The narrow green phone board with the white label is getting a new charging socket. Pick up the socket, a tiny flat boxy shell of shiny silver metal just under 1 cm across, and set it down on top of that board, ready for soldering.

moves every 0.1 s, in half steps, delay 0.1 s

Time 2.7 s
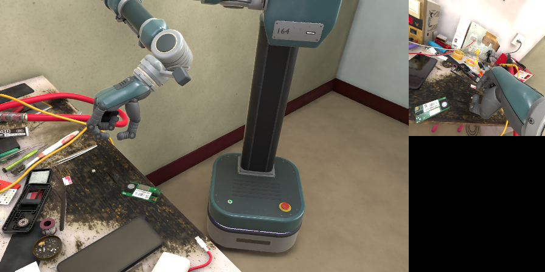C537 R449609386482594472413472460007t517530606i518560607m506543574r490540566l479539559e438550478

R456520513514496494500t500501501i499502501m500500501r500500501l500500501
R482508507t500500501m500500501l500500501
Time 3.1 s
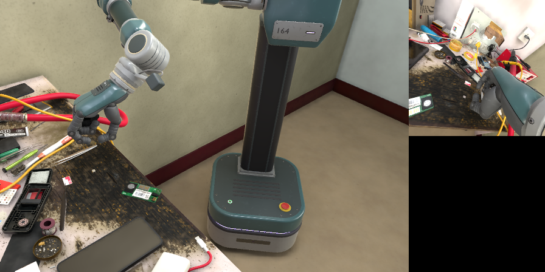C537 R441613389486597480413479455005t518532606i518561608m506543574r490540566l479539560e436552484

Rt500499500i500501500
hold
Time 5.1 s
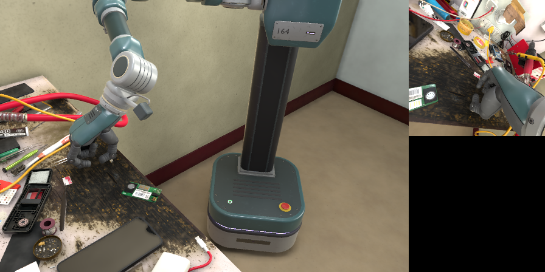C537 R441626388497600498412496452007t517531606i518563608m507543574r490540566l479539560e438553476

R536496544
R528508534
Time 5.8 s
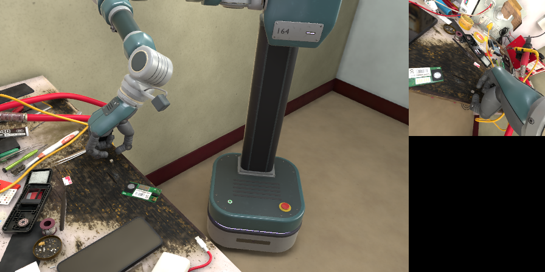C537 R448627396497600498412496452007t517531606i518563608m507543574r490540566l479539560e437555481

R501498501
R500502497
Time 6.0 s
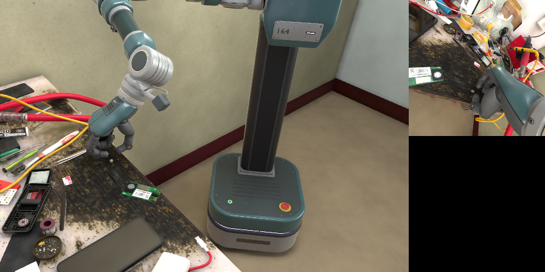C537 R448627396497600498412496452007t517531606i518563608m507543574r490540566l479539560e437555481

R499506496500498500500
R499508496500496500500
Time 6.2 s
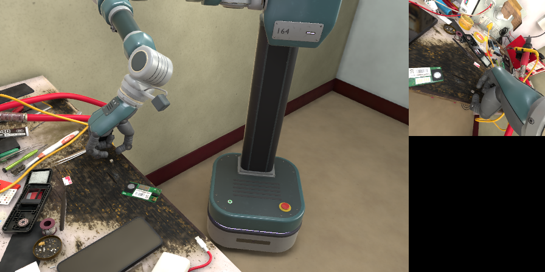C537 R447627395497600498412496452007t517531606i518563608m507543574r490540566l479539560e437555481

R500508497
R501508499500498500500
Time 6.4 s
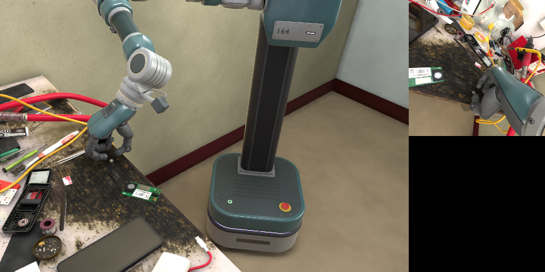C537 R447628395497600498413497451007t517531606i518563608m507543574r490540566l479539560e437555480

R501508501
R501510501
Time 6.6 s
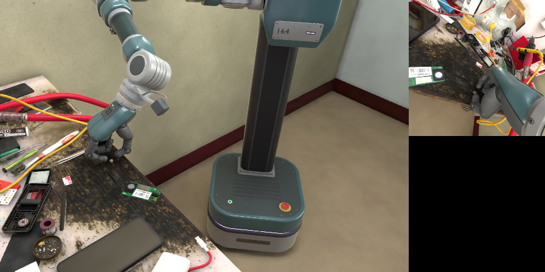C537 R447629394497600498413497450007t517531606i518563608m507543574r490540566l479539560e437555480

R501510501
R501508501
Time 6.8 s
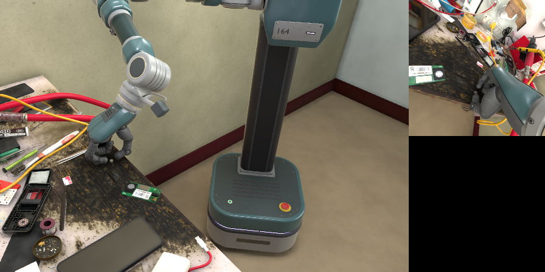C537 R447630394497600498413497450007t517531606i518563608m507543574r490540566l479539560e437555480

R503508503
R501498501
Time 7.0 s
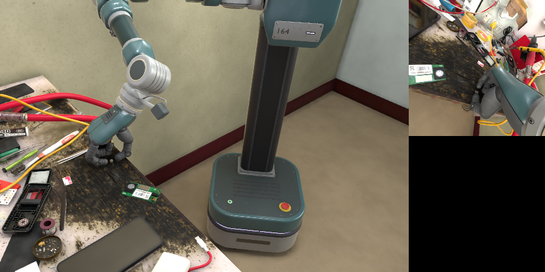C537 R447631394497600498413497450007t517531606i518563608m507543574r490540566l479539560e437556479

hold
R501498501
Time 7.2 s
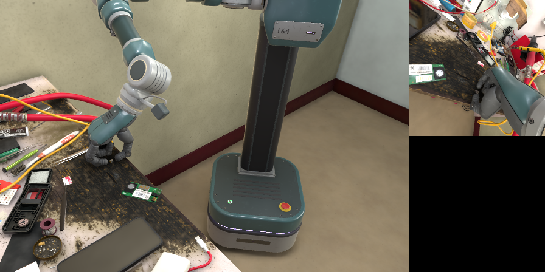C537 R447631394497600498413496450007t517532606i518563607m507543574r490540566l479539560e437556479

hold
hold
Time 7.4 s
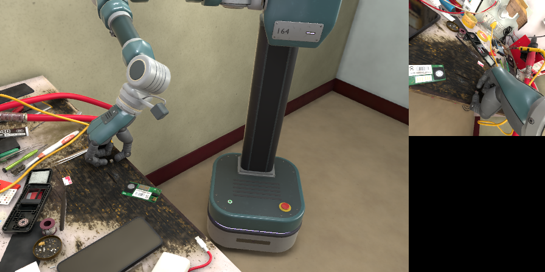C537 R447631394497600498413497450007t517531606i518563608m507543574r490540566l479539560e437556480

hold
hold
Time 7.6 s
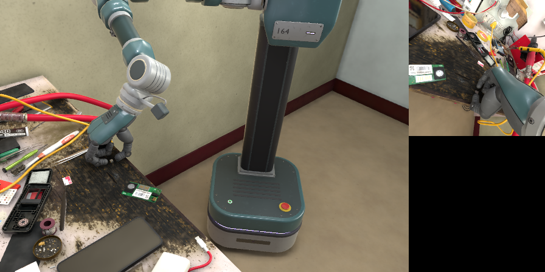C537 R447631394497600498413497450007t517531606i518563608m507543574r490540566l479539560e437556480

Rt500505500i500495500
R501500501
R501502501i501495500
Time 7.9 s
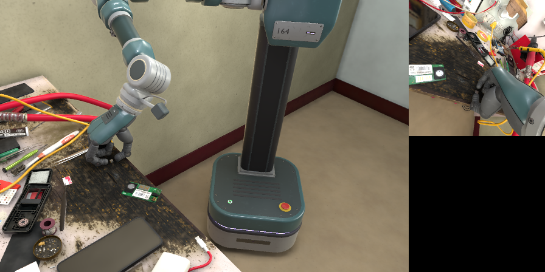C537 R447631394497600498413497450004t517533606i518561608m507543574r490540566l479539560e437556480

Ri501495500
R503502503
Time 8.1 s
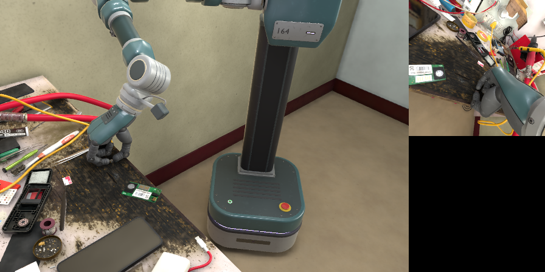C537 R447631394497600498413497450000t517536606i519558607m507543574r490540566l479539560e437556480

Rt500501500i500496500
Rt500502500i500496500
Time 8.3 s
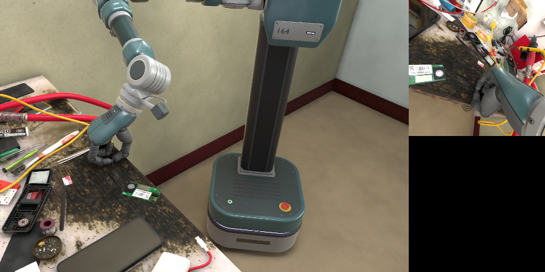C537 R447631394497600498413497450000t517536606i519555607m507543574r490540566l479539560e437556480

Rt500502500i500496500
Rt500499500i500499500
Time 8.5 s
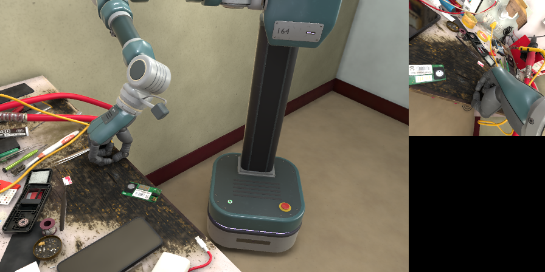C537 R447631394497600498413496450000t517537606i519554608m507543574r490540566l479539560e437556480

Rt501502498i501497498m500500498r500500498l500501498
Rm500500497r500500497l501500497
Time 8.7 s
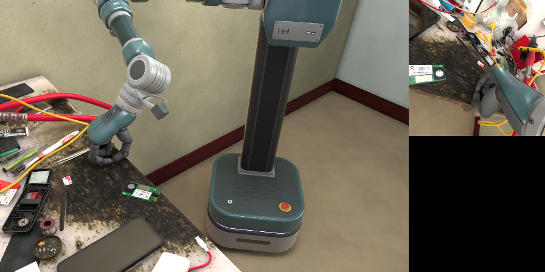C537 R447631394497600498413496450000t517536606i519554608m507543574r490540566l479539559e437556480

Rt501504498i501496498m500500497r500500497l501500497
Rm500500497r500500497l501501497
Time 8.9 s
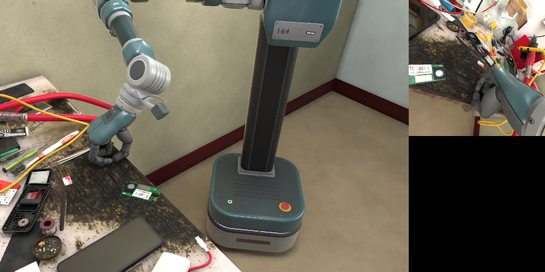C537 R447631394497600498413497450000t518536606i519553607m507543572r490540564l479539557e437556480

Ri500497499m500500497r500500497l501500498
R501498501m500500497r500500497l500500498
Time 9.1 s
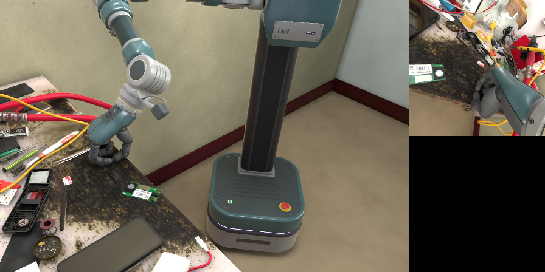C537 R447631394497600498413497450000t518536606i519553607m507543570r490540562l479540556e437556480

R501494501m500500497r500500497l500500498
R501488501
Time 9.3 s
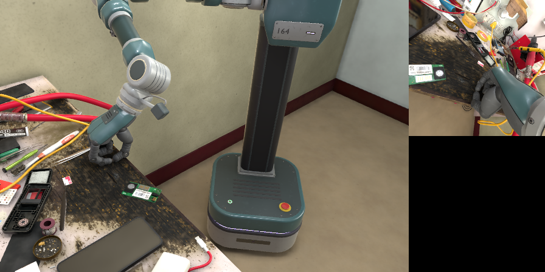C537 R447631394497600498413497450000t518536606i519553608m507543568r490540560l479539555e437556480

R504480501i501496498m500500497r500501498l500501498
R506476500500502500500
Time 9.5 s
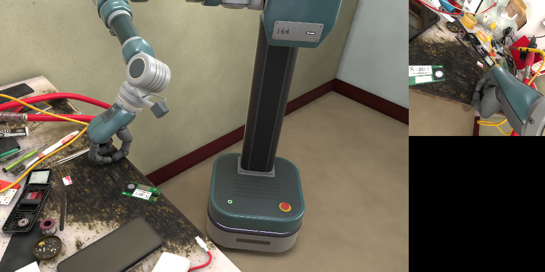C537 R447630394497600498413497450000t518537606i519554608m507543567r490540559l479540554e437556480

R516472493500512500500
R527466482500524500500m500501499r500501499l500501500
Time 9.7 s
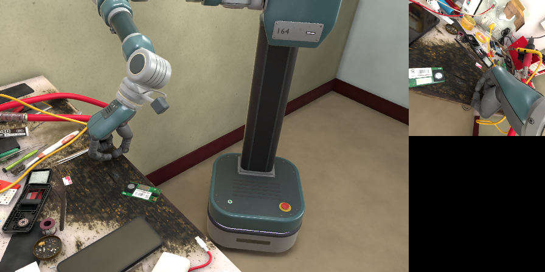C537 R447627394497600498412497452000t518537606i519553608m507543565r490541558l478540552e437555480

R537466474500534500500
R542474472501536501500
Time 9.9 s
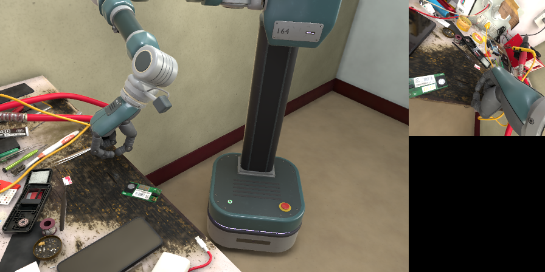C537 R450625392497600498409497458000t518537606i519553608m507544565r490541558l478541552e438554476

R545484472501536501500
R547490470500536500500
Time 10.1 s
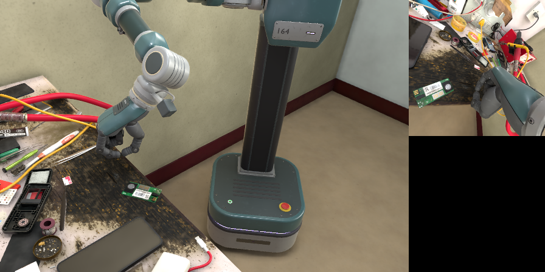C537 R455621388497600499403497474000t518536606i519553608m507544564r490541558l478541552e441552468

R547494470500536500500
R548500469501536501500
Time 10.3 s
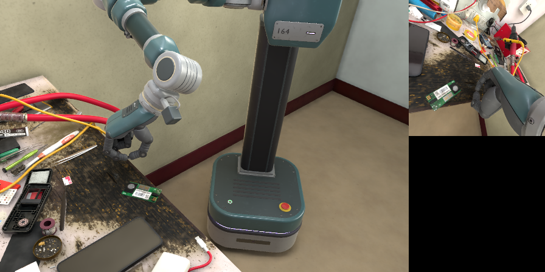C537 R460621385497600499401497488000t518536606i519553608m507544564r490541558l478541552e445551460

R548504469501536501500
R548508469500536500500
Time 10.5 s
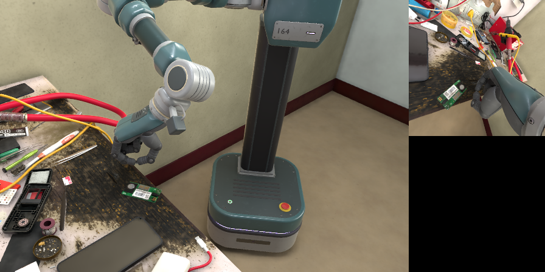C537 R465621381497600500400497502000t518536606i519553608m507544564r490541558l478541552e450551452

R544514470500536500500e554508440
R542520472499536501500
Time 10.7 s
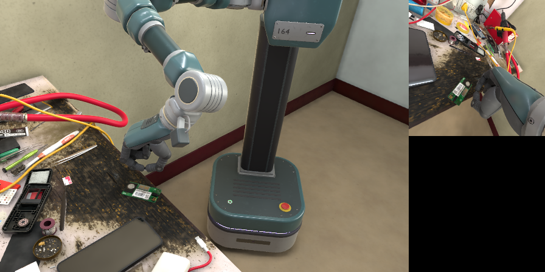C537 R470622378497600501401497516000t518536606i519553608m507544564r490541558l478541552e456552445

R535524479499530501500
R525526486500518500500
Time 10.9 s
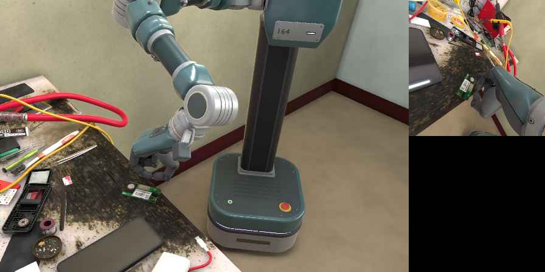C537 R474625374497600501404496528000t518536606i519553608m507544564r490541558l478541552e462553438

R513518493500508500500
R506506497
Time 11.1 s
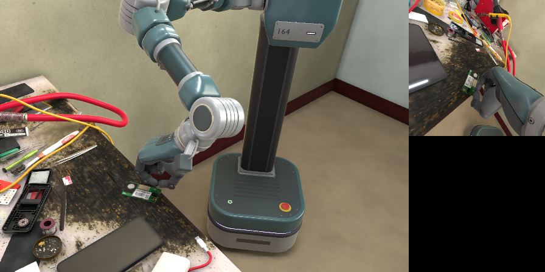C537 R477628373497600501406496534000t518536606i519553608m507544564r490541558l478541552e466555435

hold
hold
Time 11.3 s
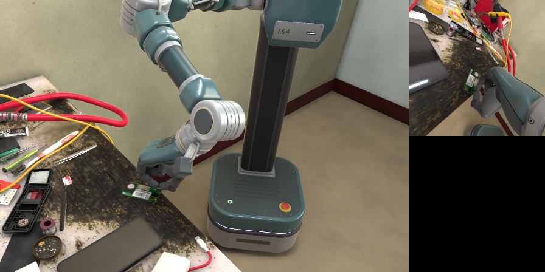C537 R477628373497600501406497534000t518536606i519553608m507544564r490541558l478541552e467556434

R501500501
R500502500
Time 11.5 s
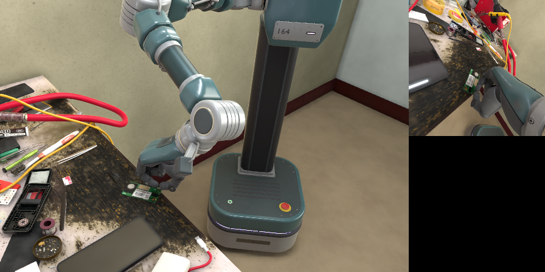C537 R477628373497600501406497534000t518536606i519553608m507544564r490541558l478541552e467556434

R499504501
R499504501
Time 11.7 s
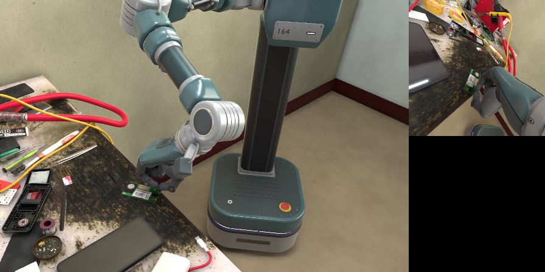C537 R476628373497600501406497534000t518536606i519553608m507544564r490541558l478541552e467556434

R499506501
R500508500
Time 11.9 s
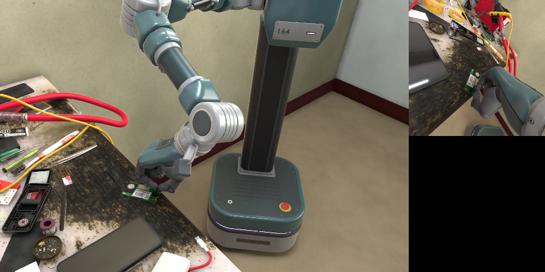C537 R476629373497600501406497534000t518536606i519553608m507544564r490541558l478541552e467557434

R501508501
R501508501
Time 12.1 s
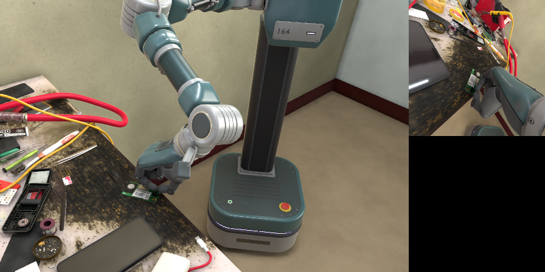C537 R476630372497600501406497534000t518536606i519553608m507544564r490541558l478541552e467557434

R501506501
R501498501t500503499r499501500
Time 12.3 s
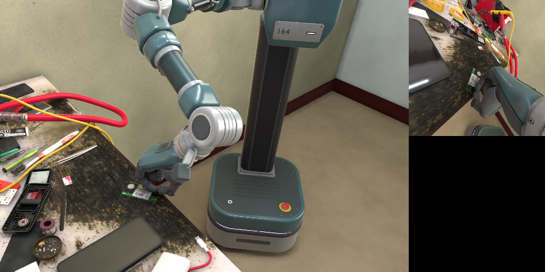C537 R476631372497600501406497534000t518536606i519553608m507544564r490541558l478541552e467558434

hold
hold
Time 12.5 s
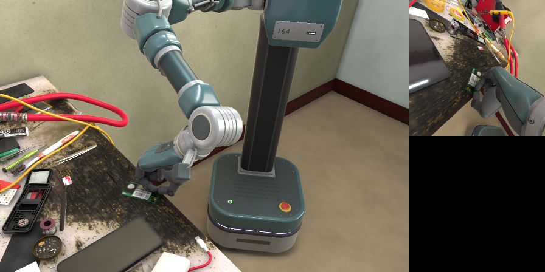C537 R476631372497600501406497534000t518536606i519553608m507544564r490542558l478541552e467558434

hold
hold
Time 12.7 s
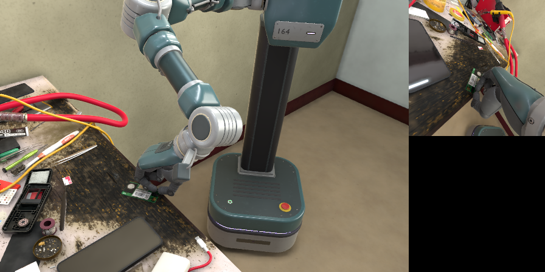C537 R476631372497600501406497534000t518536606i519553608m507544564r489542558l478541553e467558434

hold
hold
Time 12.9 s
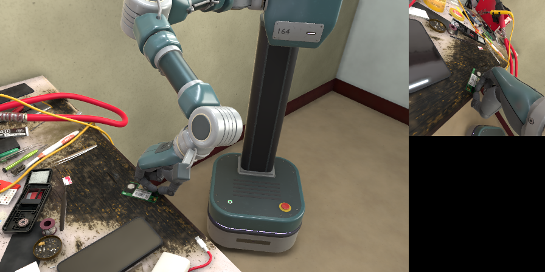C537 R476631372497600501406497534000t518536606i519553608m507544564r489542558l478541553e467558434

R503498503t500502499i500498499
R503496503t500499500i500501500
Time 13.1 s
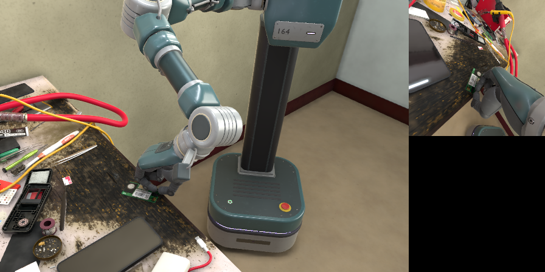C537 R476631372497600501406497534000t518536606i519553608m507544564r489542558l478541553e467558434

hold
Rt500498500i500502500
